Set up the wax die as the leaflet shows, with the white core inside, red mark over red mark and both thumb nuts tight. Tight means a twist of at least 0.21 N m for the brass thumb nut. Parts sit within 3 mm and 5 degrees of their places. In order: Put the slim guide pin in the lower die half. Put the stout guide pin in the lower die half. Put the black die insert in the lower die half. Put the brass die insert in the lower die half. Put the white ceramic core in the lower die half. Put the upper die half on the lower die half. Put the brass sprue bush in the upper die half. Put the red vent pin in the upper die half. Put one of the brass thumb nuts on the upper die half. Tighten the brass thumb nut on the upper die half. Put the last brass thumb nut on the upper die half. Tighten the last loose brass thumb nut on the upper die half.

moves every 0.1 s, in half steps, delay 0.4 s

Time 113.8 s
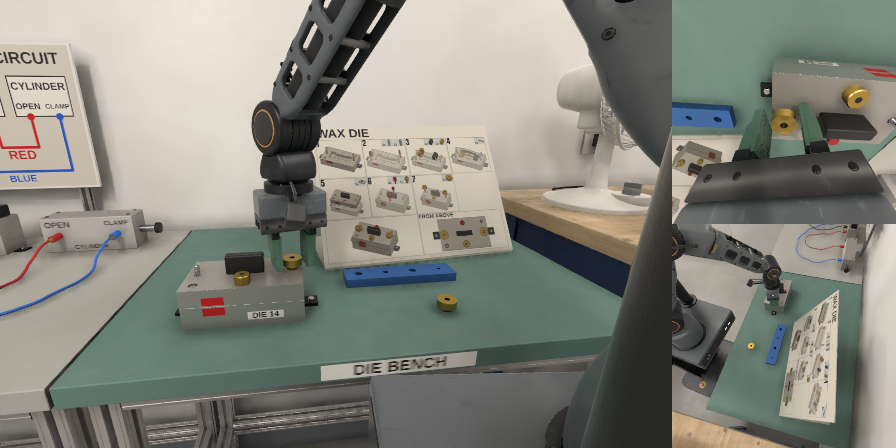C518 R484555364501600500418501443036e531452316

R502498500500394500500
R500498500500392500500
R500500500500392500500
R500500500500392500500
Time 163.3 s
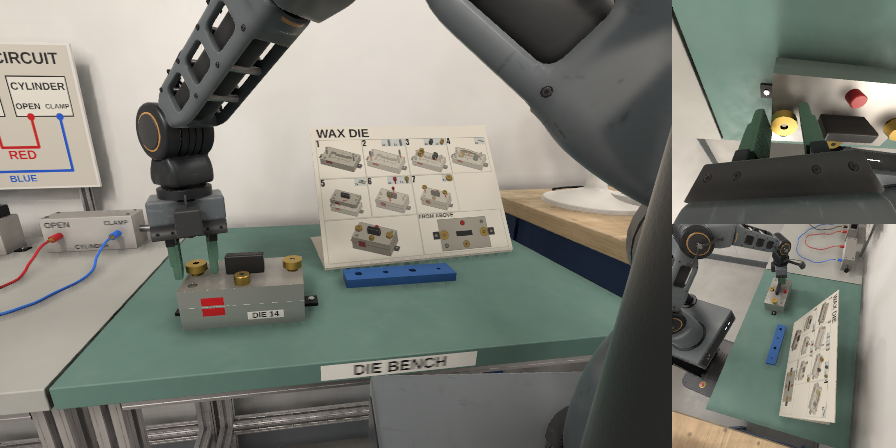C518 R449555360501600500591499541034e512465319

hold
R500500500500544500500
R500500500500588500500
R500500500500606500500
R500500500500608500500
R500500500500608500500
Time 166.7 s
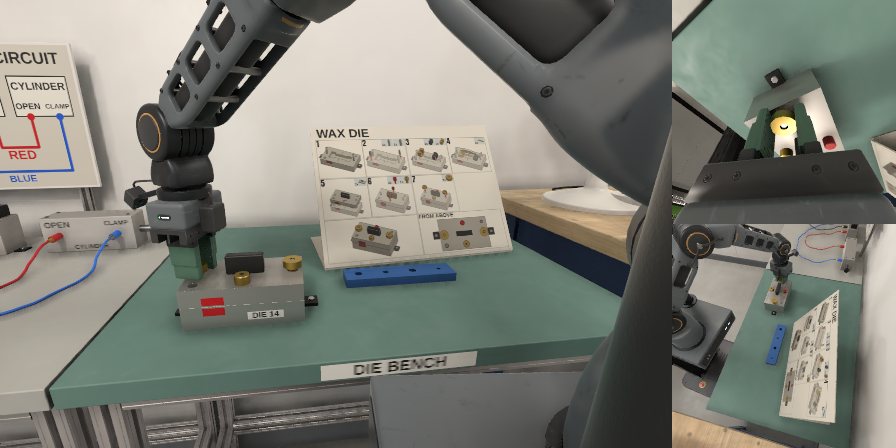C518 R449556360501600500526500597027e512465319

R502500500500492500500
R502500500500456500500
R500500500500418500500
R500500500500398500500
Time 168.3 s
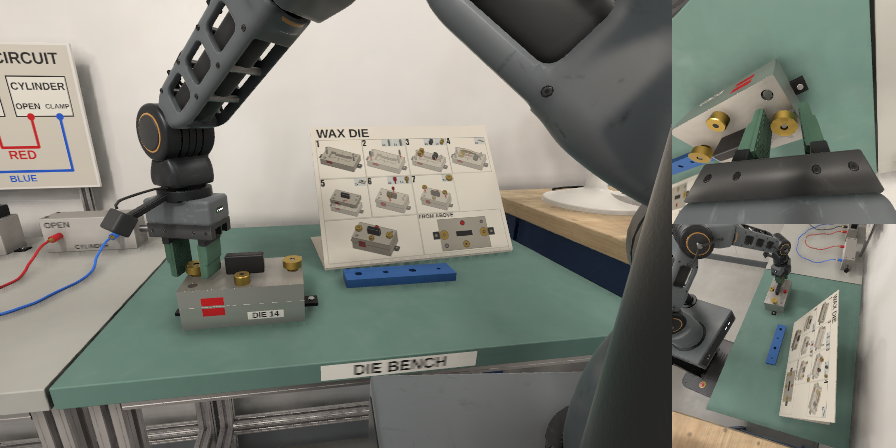C518 R449555360501600500400501497036e512465319

R500500500500392500500
R500500500500392500500
R500500500500392500500
R500500500500392500500
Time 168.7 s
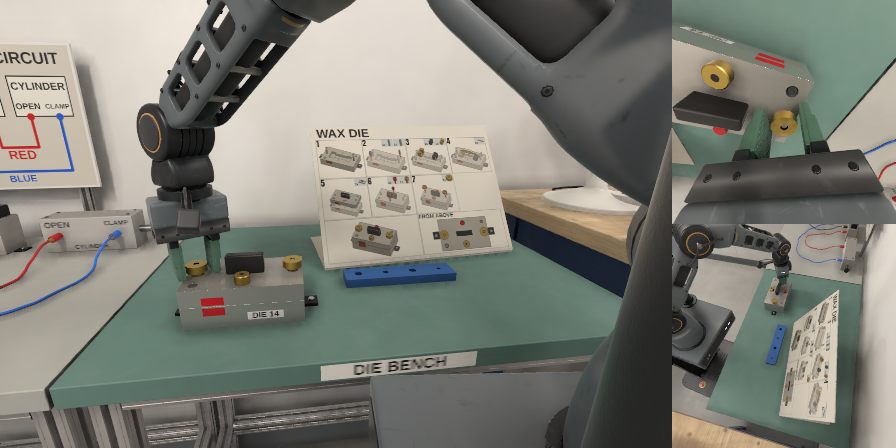C518 R449556360501600500425501434036e512465319

R502500500500394500500
R502500500500394500500
R500500500500392500500
R500500500500392500500
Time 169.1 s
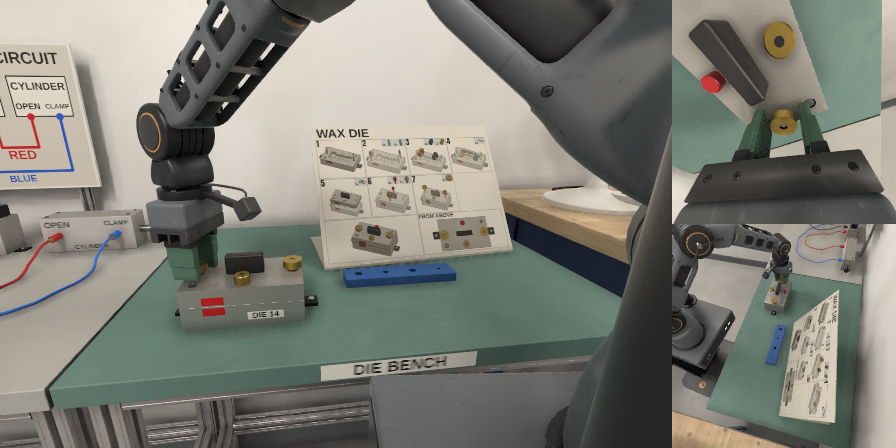C518 R449556360501600500503500400036e512465319

R500500500500394500500
R500498500500392500500
R500498500500392500500
R500500500500392500500
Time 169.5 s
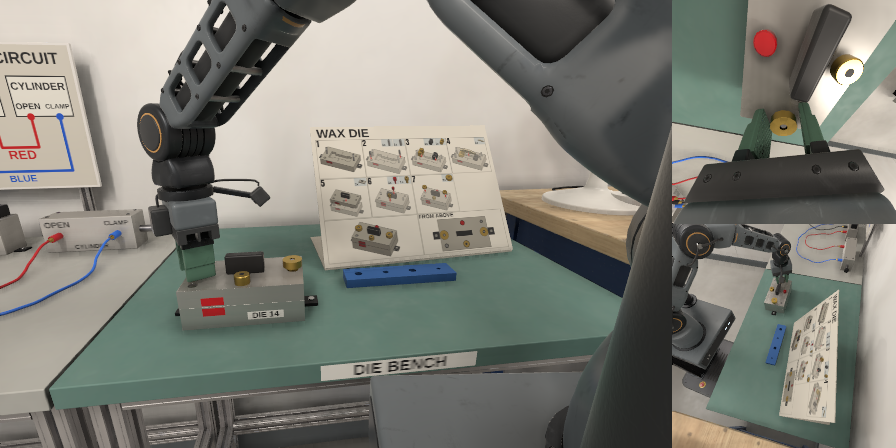C518 R449556360501600499573499432036e512465319

R500500500500400500500
R500500500500436500500
hold
hold
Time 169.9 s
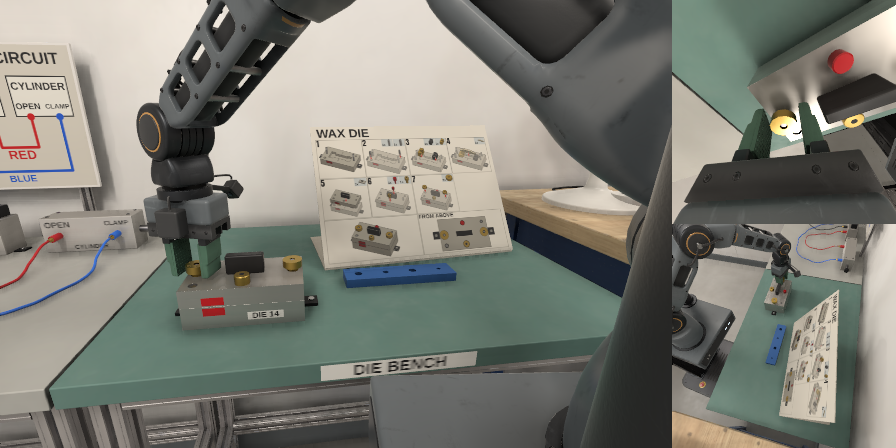C518 R449555360501600499600499503036e512465319

R500500500500500500464
hold
hold
hold
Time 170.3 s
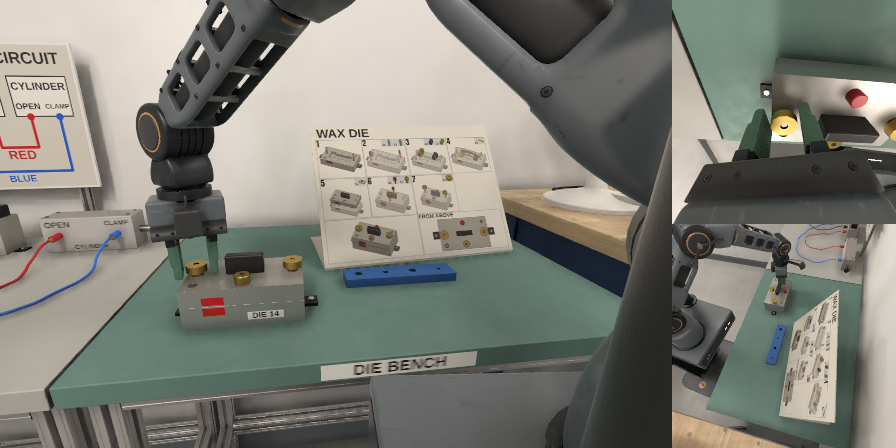C518 R449555360501600500592499540036e512465319

hold
hold
hold
hold
R500500500500544500500
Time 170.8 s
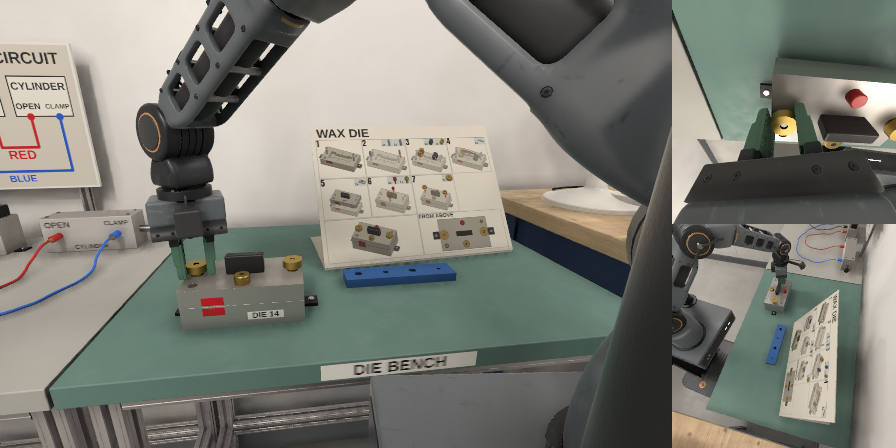C518 R449555360501600500591499540028e511465319

R500500500500588500500
R500500500500606500500
R500500500500606500500
R500500500500606500500
R500500500502608500500
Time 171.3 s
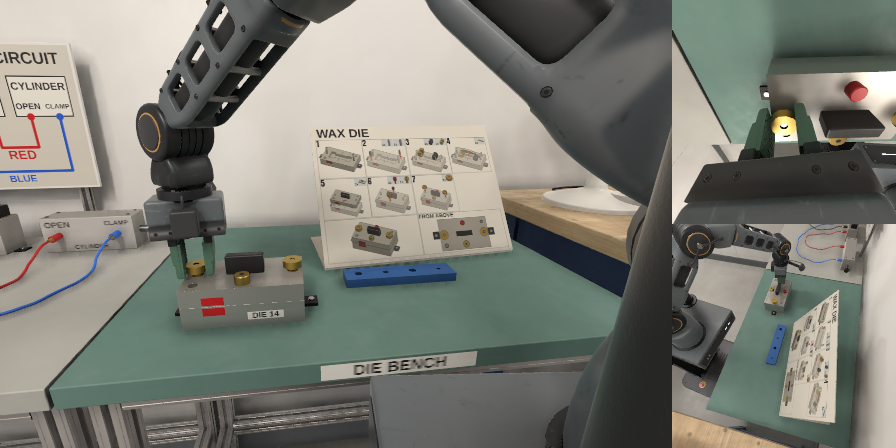C518 R449555360501600500598499520027e511465319

R500500500502608500500
R500500500500608500500
R500500500500608500500
R500500500500608500500
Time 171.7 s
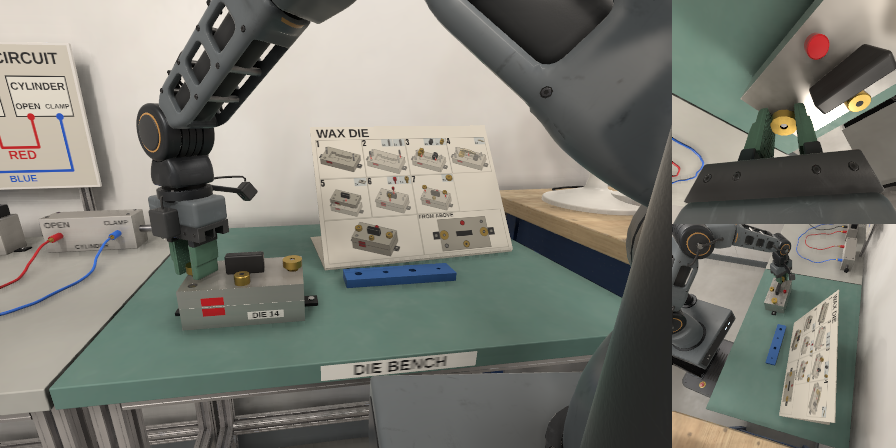C518 R449556360501600499578499438027e512465319

R500500500500606500500
R500500500500606500500
R500500498500608500500
R500500498500608500500
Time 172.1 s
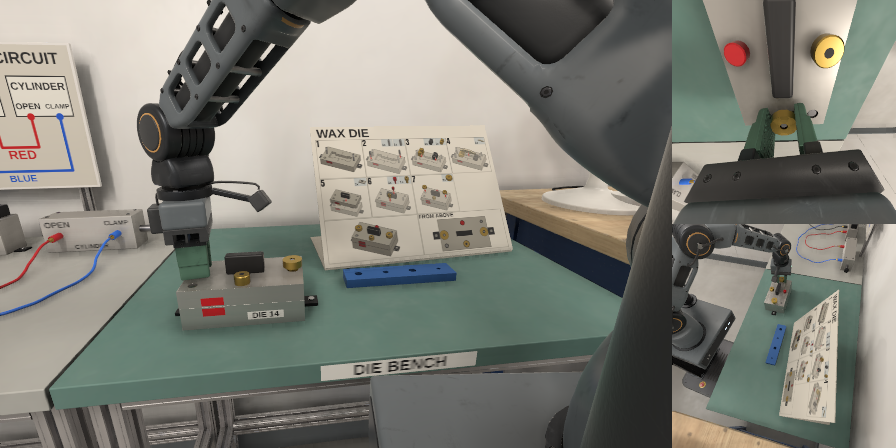C518 R449556360501600499520499402027e512465319

R500500498500606500500
R500500498500608498500
R500500498500608498500
R500500498500608500500
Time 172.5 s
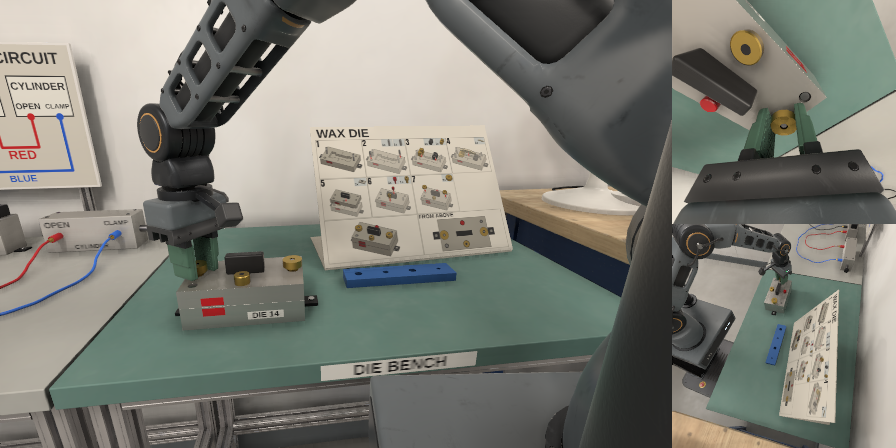C518 R449556360501600499445500416027e512465319

R500500498500606500500
R500500498500608500500
R500500498500608500500
R500500498500608500500
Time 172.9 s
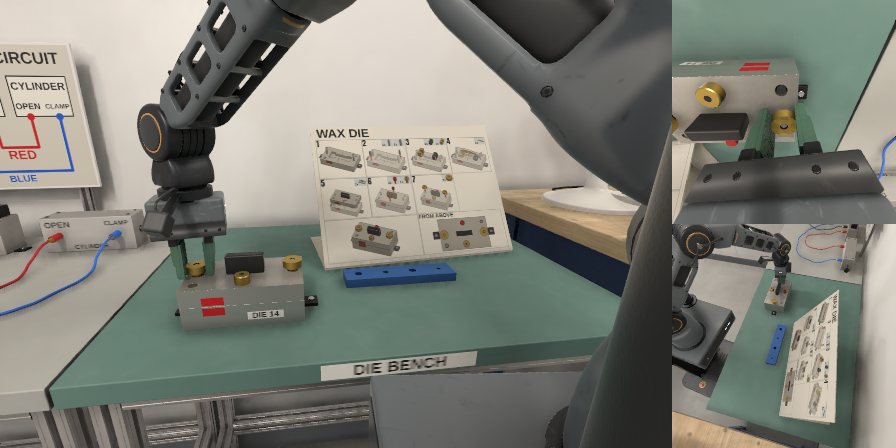C518 R449556360501600500401501489027e512465319

R500500498500606500500
R500500498500606500500
R500500498500608500500
R500500498500608500500
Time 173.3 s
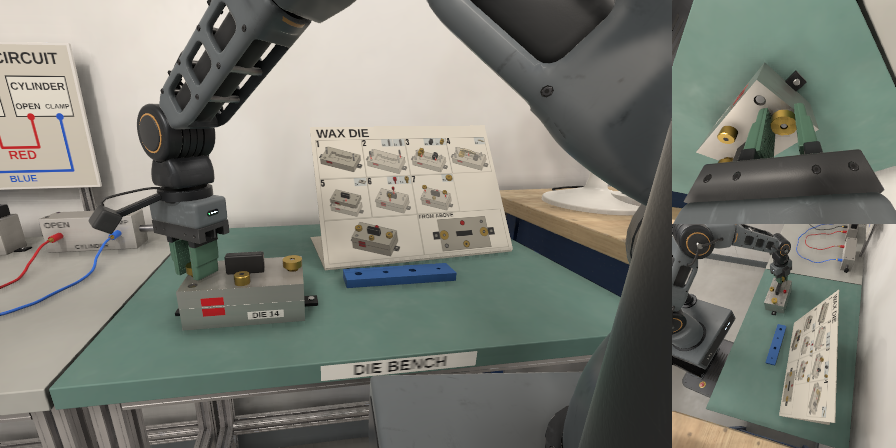C518 R449556360501600500422501563027e512465318

R500500498500608500500
R500500500500600500514
R500500500500564500509
hold
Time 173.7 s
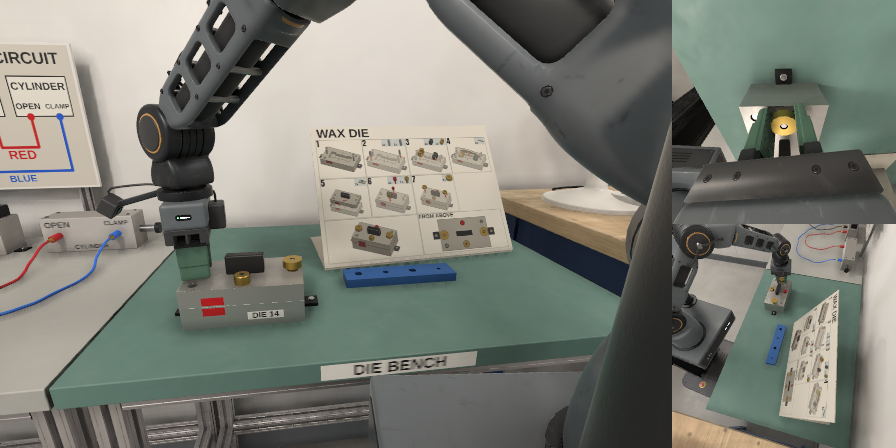C518 R449556360501600500489500599027e512465318

hold
hold
hold
R500500500500494500500
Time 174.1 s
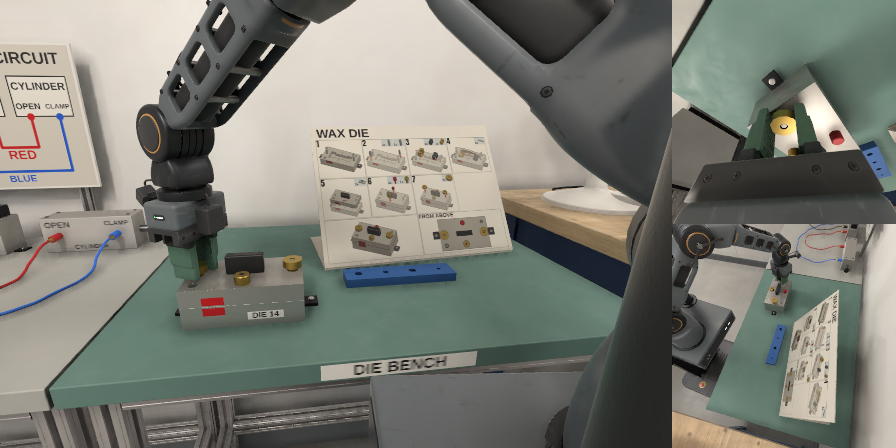C518 R449556360501600500536500593031e511465319

R500500500500458500500
R500500500500416500500
R500500500500396500500
R500500500500400500500
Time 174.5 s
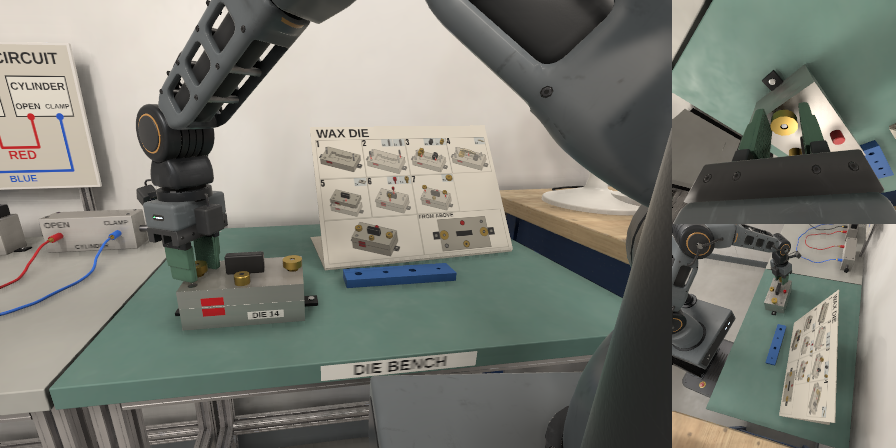C518 R449556360501600500534500594036e511465319

R502500500498436500500
R502500500498476500500
R500500500
R500498498500500500464
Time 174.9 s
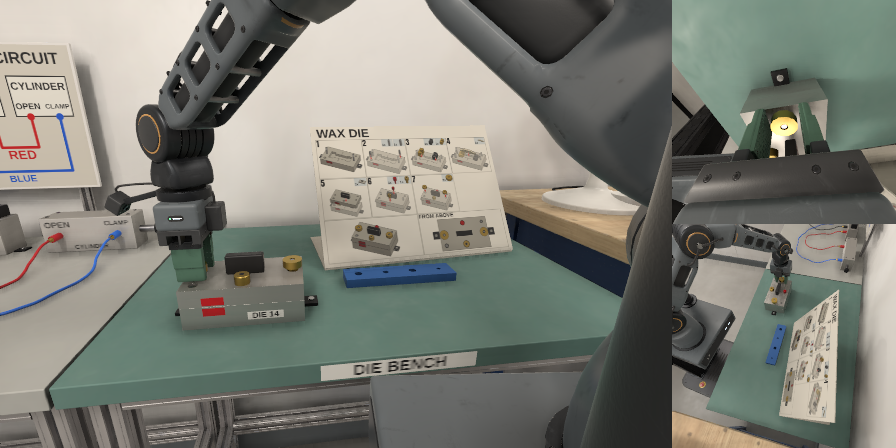C518 R449556360501600500478500598036e511465319

hold
R500500500
hold
hold
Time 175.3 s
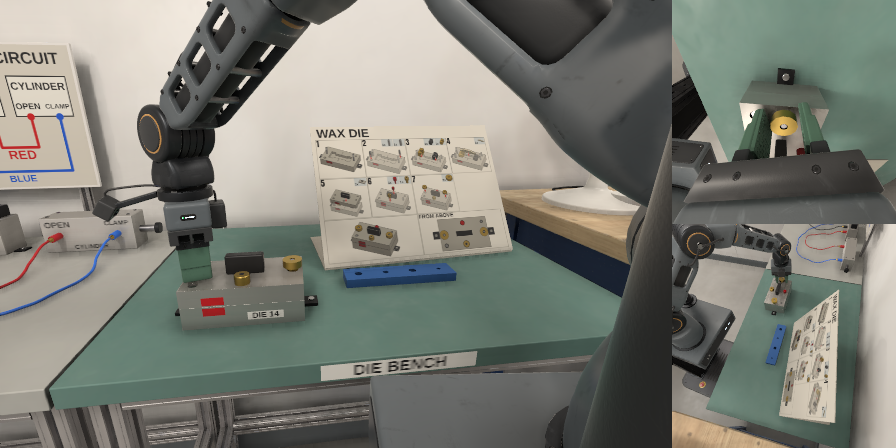C518 R449556360501600499459501591036e511465319

hold
hold
hold
R500500500500530500500
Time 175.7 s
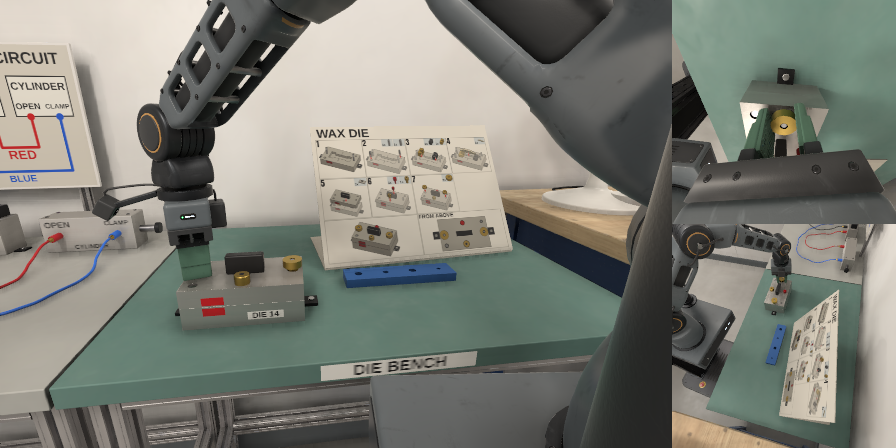C518 R449556360501600499459501591027e512465319

R500500500500556500500
R500502500500544500500
R500500500500518500500
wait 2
R500500498500504500514
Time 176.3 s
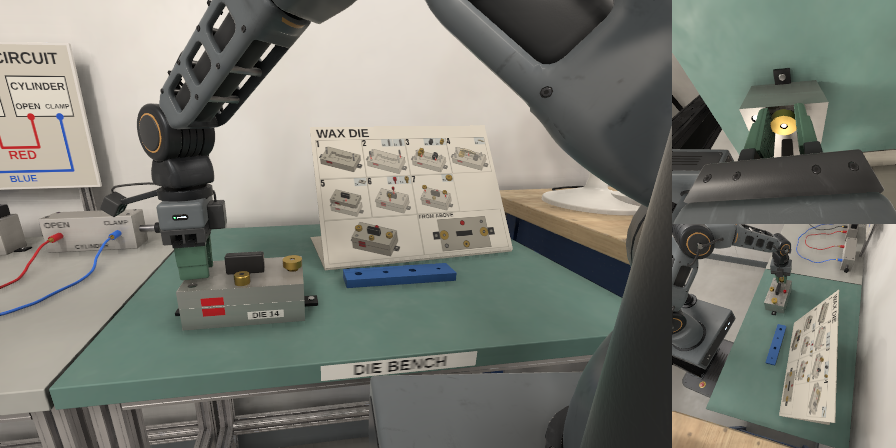C518 R449556360501600499483501599027e512465319

R500500498500504500509
hold
hold
R500500500
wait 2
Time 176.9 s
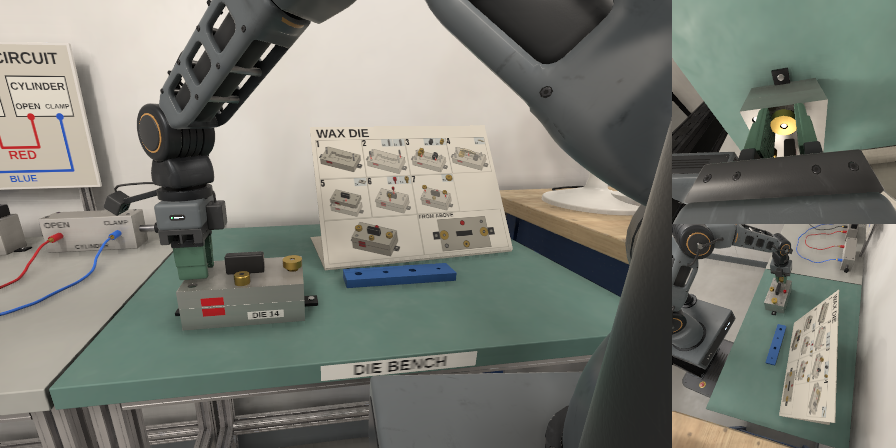C518 R449556360501600499484501599029e512465319

hold
R500490500
R500478500
R502456498
R507440497500500500540
R516428491500500500540
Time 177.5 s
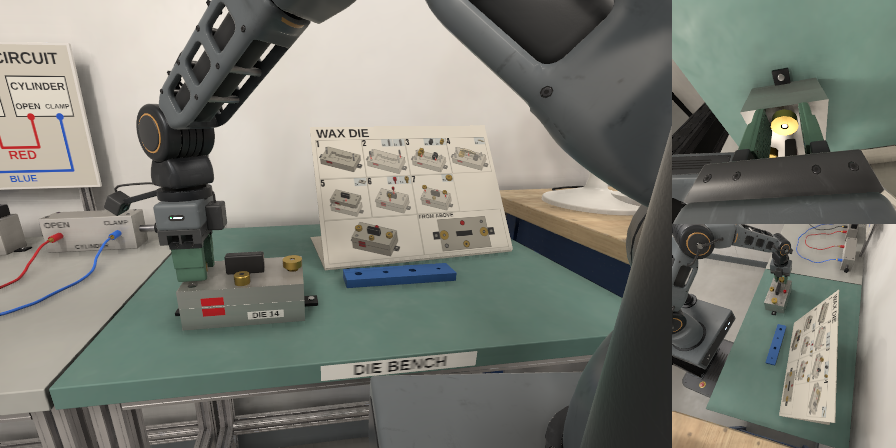C518 R449556360501600499486501599036e512465318

R526424483500500500540
R534424477500500500540
R536428475
R531446480
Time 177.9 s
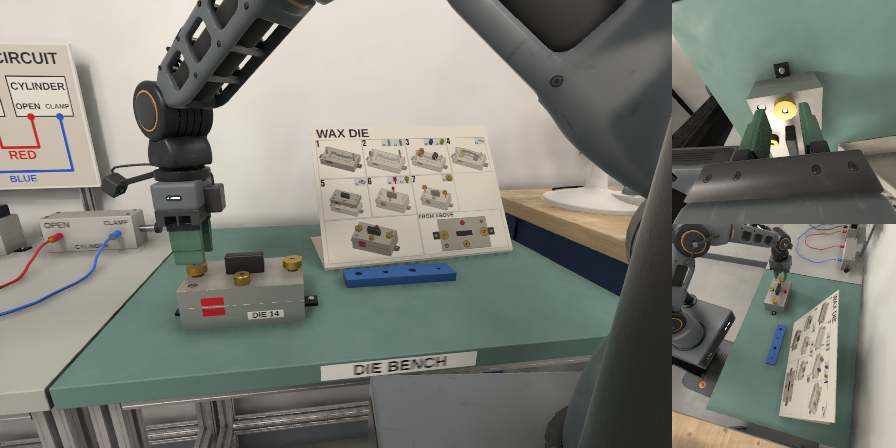C518 R450546359501600500486501599036e516460316

R519466488
R510484494
hold
hold
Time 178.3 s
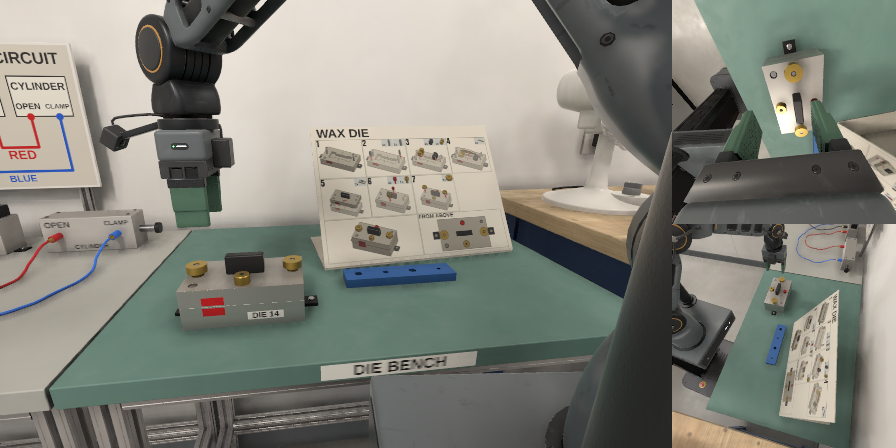C518 R457530355501600500486500599071e525453310

hold
hold
hold
hold
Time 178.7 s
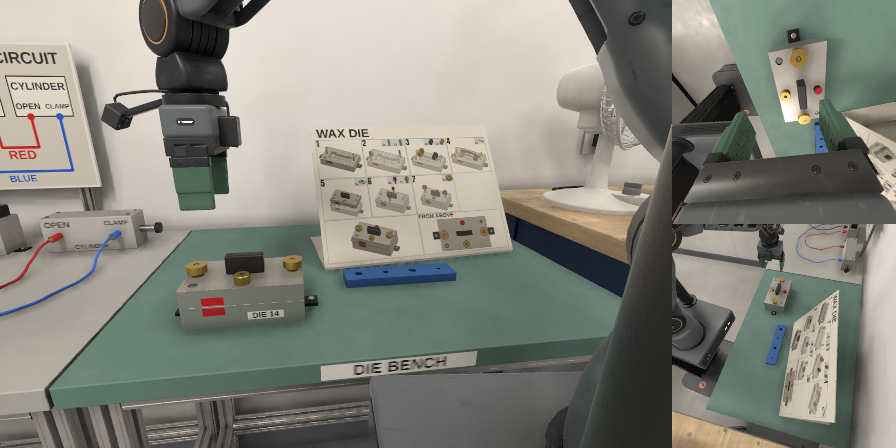C518 R459527353501600500486501599080e527452309

hold
hold
hold
hold
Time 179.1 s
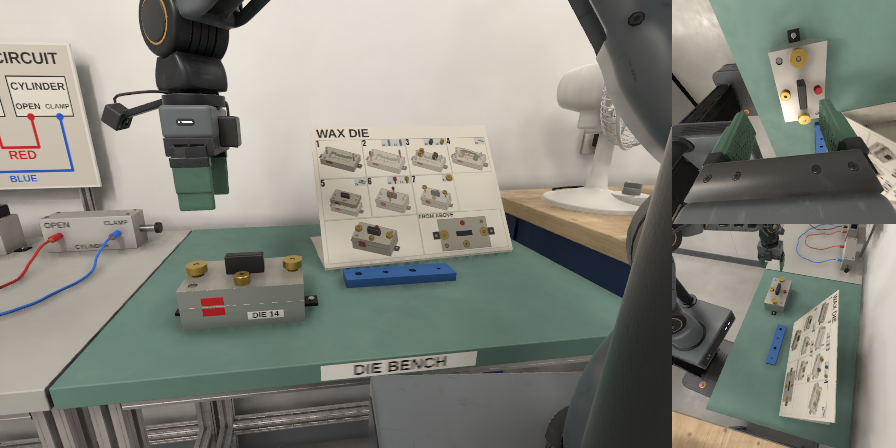C518 R459527353501600500486501599080e526452309

hold
hold
hold
hold
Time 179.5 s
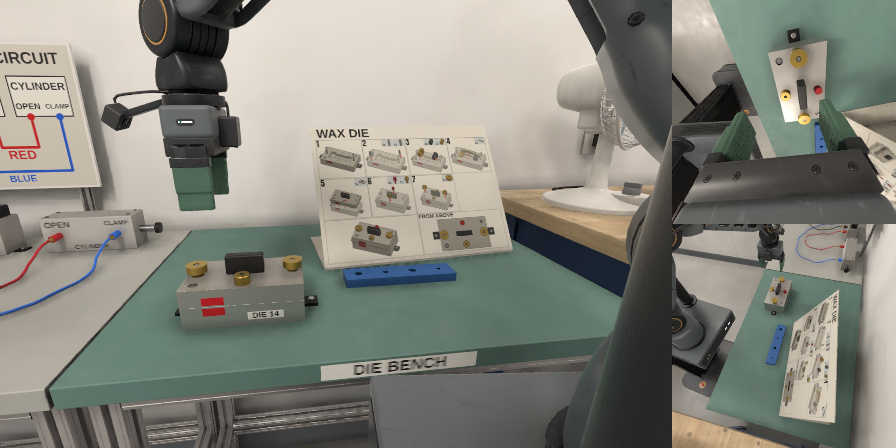C518 R459527353501600500486501599080e526452309

done
